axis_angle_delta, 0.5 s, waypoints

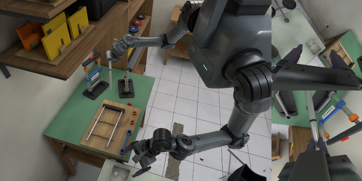R 459 -463 322, 27 -57 -78, 96 21 17, 19. L 410 269 313, 54 1 -84, 31 -93 19, 94. Base. Camera 473 563 1088, -14 -67 -73, -99 15 5

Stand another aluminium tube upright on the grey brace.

right position: -6.6 -7.1 2.2; rotation: -0.91 -0.02 0.40 18.4; gripper: 0.0
left position: 0.0 0.0 0.0; rotation: 0.74 -0.51 0.44 0.1
base: 0.0 0.0 0.0
